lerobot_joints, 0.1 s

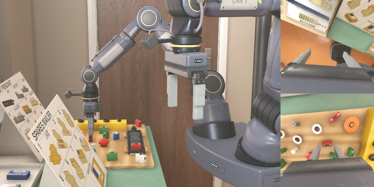R joints 8 35 -19 91 -10 48 0, 475 -387 56, 0 1 -100, -29 -96 -1, 46. L joints 6 14 -2 74 -19 90 -9, 449 369 317, 0 0 -100, 0 -100 0, 110. Torso joints 486. Base. Camera 841 1131 523, -35 -92 -20, -93 36 0
{"right_j1.pos": 8.3, "right_j2.pos": 34.5, "right_j3.pos": -18.6, "right_j4.pos": 91.3, "right_j5.pos": -10.1, "right_j6.pos": 48.0, "right_j7.pos": 0.1, "right_grip.pos": 42, "left_j1.pos": 6.1, "left_j2.pos": 13.6, "left_j3.pos": -2.2, "left_j4.pos": 73.7, "left_j5.pos": -19.3, "left_j6.pos": 89.8, "left_j7.pos": -8.7, "left_grip.pos": 100, "t1.pos": 485.8, "forward.pos": 0.0, "left.pos": 0.0, "turn_left.pos": 0.0}

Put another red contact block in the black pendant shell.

{"right_j1.pos": 8.9, "right_j2.pos": 35.7, "right_j3.pos": -18.5, "right_j4.pos": 91.5, "right_j5.pos": -10.0, "right_j6.pos": 46.6, "right_j7.pos": 0.0, "right_grip.pos": 42, "left_j1.pos": 6.1, "left_j2.pos": 13.6, "left_j3.pos": -2.2, "left_j4.pos": 73.7, "left_j5.pos": -19.3, "left_j6.pos": 89.8, "left_j7.pos": -8.7, "left_grip.pos": 100, "t1.pos": 485.9, "forward.pos": -0.2, "left.pos": -0.1, "turn_left.pos": 0.0}
